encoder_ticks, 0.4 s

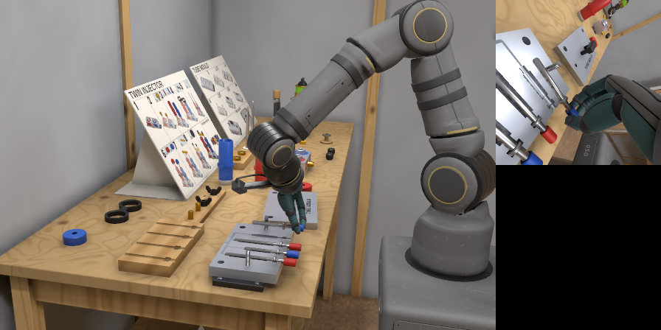R joints 28 15 47 124 -41 79 125, 337 -17 59, -26 0 -97, -1 -100 0, 9, tips 12 29 104, 20 50 105, 5 51 104. Torso joints 465. Base. Camera 218 947 476, 21 -93 -29, -97 -23 2
2370,2217,2580,3459,1584,2947,3475,9,12,29,104,20,50,105,5,51,104,465,0,0,2048

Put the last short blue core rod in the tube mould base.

2368,2221,2578,3465,1583,2941,3482,0,13,39,101,19,45,104,6,47,103,465,0,0,2048
